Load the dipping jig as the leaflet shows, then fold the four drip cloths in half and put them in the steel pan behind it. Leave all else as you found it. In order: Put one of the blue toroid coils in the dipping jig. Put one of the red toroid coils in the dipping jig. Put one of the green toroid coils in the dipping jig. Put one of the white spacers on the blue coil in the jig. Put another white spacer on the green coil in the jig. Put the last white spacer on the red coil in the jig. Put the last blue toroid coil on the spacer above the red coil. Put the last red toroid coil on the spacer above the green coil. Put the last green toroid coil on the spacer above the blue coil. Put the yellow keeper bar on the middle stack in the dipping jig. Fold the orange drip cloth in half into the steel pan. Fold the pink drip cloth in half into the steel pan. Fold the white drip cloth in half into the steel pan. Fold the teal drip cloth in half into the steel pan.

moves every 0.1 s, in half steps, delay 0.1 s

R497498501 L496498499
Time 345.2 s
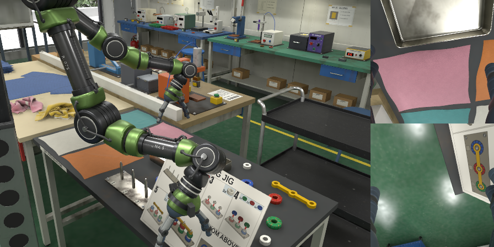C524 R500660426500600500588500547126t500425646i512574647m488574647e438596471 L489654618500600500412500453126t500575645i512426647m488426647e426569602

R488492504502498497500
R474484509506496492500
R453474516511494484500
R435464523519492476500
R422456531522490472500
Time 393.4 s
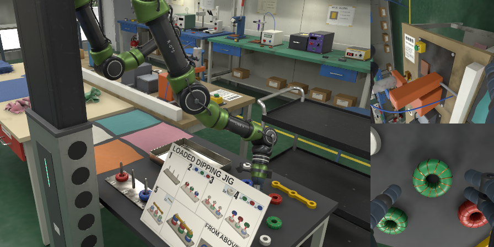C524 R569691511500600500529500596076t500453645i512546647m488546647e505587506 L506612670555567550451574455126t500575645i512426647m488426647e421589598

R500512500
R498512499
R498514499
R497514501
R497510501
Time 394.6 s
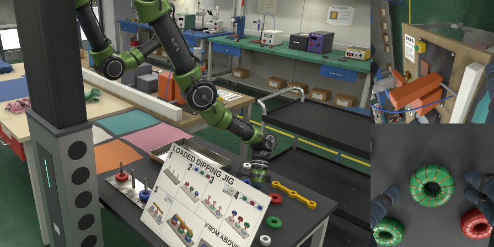C524 R569696511500600500529500596076t500453645i512546647m488546647e510585508 L506612670555567550451574455126t500575645i512426647m488426647e421589598

R497496501
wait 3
Rt500503500i500498500m500498500
Rt500505500i500496500m500496500
Rt500505500
Rt500505500i500495500m500495500
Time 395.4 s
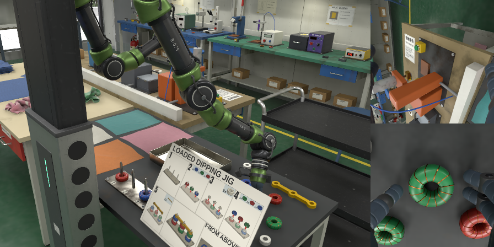C524 R569696511500600500529500596071t500456645i512544647m488544647e510585508 L506612670555567550451574455126t500575645i512426647m488426647e421589598

Rt500505500i500495500m500495500
Rt500505500i500495500m500495500
Rt500505500i500495500m500495500
Rt500505500i500495500m500495500
Rt500505500i500495500m500495500
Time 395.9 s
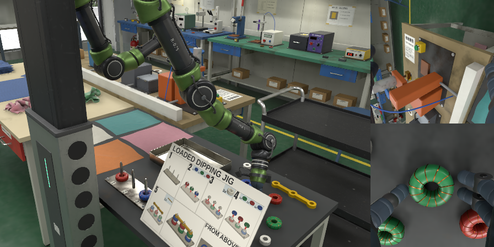C524 R569696511500600500529500596057t500463645i512537647m488537647e510585508 L506612670555567550451574455126t500575645i512426647m488426647e421589598

Rt500499500i500495500m500495500
Rt500499500i500495500m500495500
Ri500494500m500494500
Ri500499500m500494500
Rt500501500i500499500m500499500
Rt500507499i500496499m500497499
Rt500513498i500491498m500493498
Rt500514497i500489497m500490497
hold
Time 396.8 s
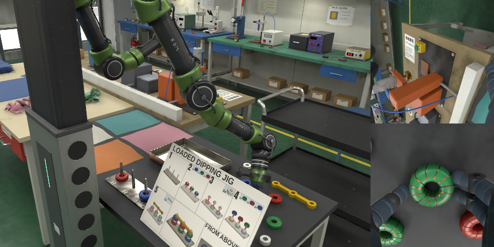C524 R569696511500600500529500596048t500466645i512531647m488530647e510585508 L506612670555567550451574455126t500575645i512426647m488426647e421589598

Rt500514497i500488497m500489497
Rm500489498
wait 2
R498478499
R496456499
R478434507500502500500
R458422515500504500500
R432420524500506500500
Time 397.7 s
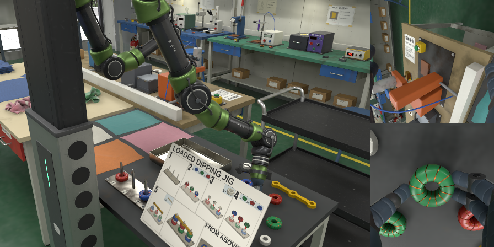C524 R568691512500600500529500596047t500466645i512530646m488530647e504588506 L507612670555567550451574455126t500575645i512426647m488426647e421589598

R416426530500508500500
R405442532502508501500
R398456534503508499500
R394472534504508498500
R390484536504510498500
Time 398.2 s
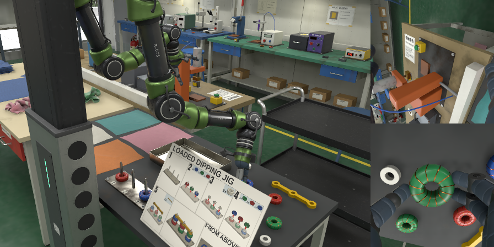C524 R552677517500600500534500594047t500466645i512530646m488530647e483593501 L506612670555567550451574455126t500575645i512426647m488426647e421589598

R390496536504510498500
R390502536504508498500
R390508536505508496500
R390508536505508496500
R388508535505508496500
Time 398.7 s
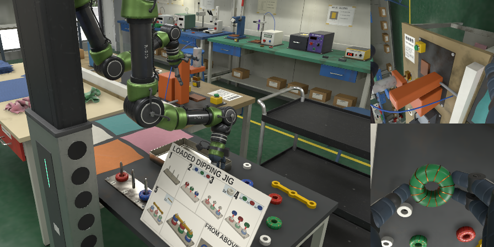C524 R530676525503600502540497592047t500466645i512530646m488530647e467594493 L506612671555567550451574455126t500575645i512426647m488426647e421589598

R390506533507508497500
R387504529507508497500
R387502526506508499500
R386498524506508499500
R386494521504508501500
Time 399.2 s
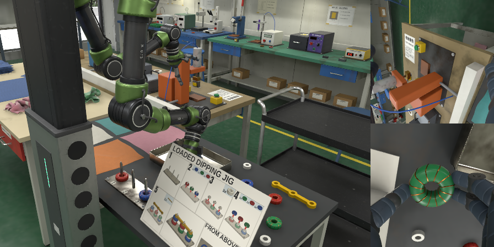C524 R507677532506600505545492589047t500466645i512530646m488530647e459593482 L506612671555567550451574455126t500575645i512426647m488426647e421589598

R385488518505508503500
R387482516505508503500
R386478514502508504500
R388474510501508506500
R386474506498506506500
